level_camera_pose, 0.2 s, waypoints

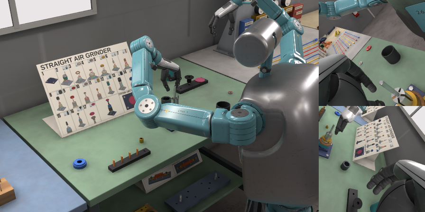R 274 569 1725, 0 100 0, -98 0 -19, 57, tips 15 11 124, 24 82 125, 6 83 125. L 41 705 1454, 6 100 3, -88 7 -47, 9, tips 15 -31 124, 15 -67 125, 7 -43 70. Base. Camera 861, -1 48 88, 100 1 0
R568642681500600500402500481057t500500500i500500500m500500500 L510676614506600503412507453009t500500500i500500500m500500500 B500500500

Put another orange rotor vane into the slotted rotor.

L504670611505600502414505450007i500504500m500500502
